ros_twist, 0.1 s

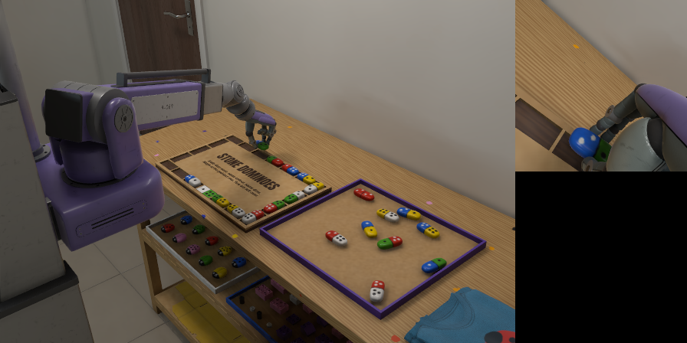R 648 251 59, 0 0 -100, 100 1 0, 24, tips 15 27 122, 24 66 123, 6 66 123, -8 29 65, -16 31 56. Base. Camera -303 -1089 883, 50 72 -49, 80 -60 -6

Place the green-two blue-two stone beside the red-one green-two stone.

twist: {linear: {x: -0.002, y: -0.005, z: -0.056}, angular: {x: -0.01, y: 0.00, z: -0.09}}
gripper: {position: 0.009}
thumb: {thumb_x: 0.000, thumb_y: 0.000, thumb_z: 0.000}
index: {index_x: 0.000, index_y: 0.000, index_z: 0.000}
middle: {middle_x: 0.000, middle_y: 0.000, middle_z: 0.000}
ring: {ring_x: 0.000, ring_y: 0.000, ring_z: 0.000}
little: {little_x: 0.000, little_y: 0.000, little_z: 0.000}
cmd_vel: {linear: {x: 0.000, y: 0.000}, angular: {z: 0.00}}
